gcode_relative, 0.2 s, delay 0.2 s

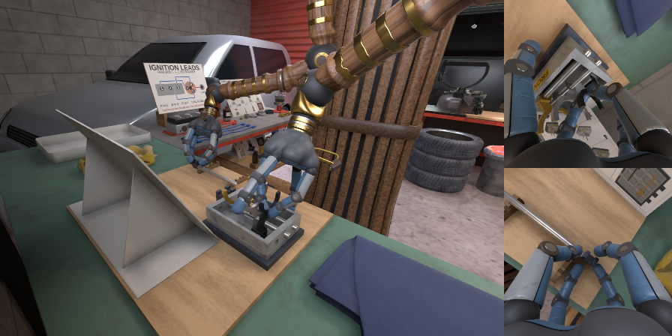R 308 -492 50, 58 14 -80, -12 -96 -26, 37, tips 0 -29 179, 29 0 179, 0 28 179, -29 0 179. L 494 -78 101, 48 -8 -87, 13 99 -2, 0, tips 0 10 179, 116 0 177, 0 -10 179, -116 0 177. Base. Camera 876 114 395, -77 -48 -42, -54 84 3

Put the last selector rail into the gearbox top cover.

T1 G91 G1 X0.0 Y0.0 Z0.0 A0.0 B0.0 C0.0 S24.2
T1 M100 (thumb) 0.0 4.0 0.0
T1 M100 (index) -3.8 0.0 0.2
T1 M100 (middle) 0.0 0.9 -0.6
T1 M100 (ring) 3.9 0.0 0.1
T2 G91 G1 X0.0 Y0.0 Z0.0 A0.0 B0.0 C0.0 S4.4
T2 M100 (thumb) 0.0 2.0 0.4
T2 M100 (middle) 0.3 -1.3 0.5
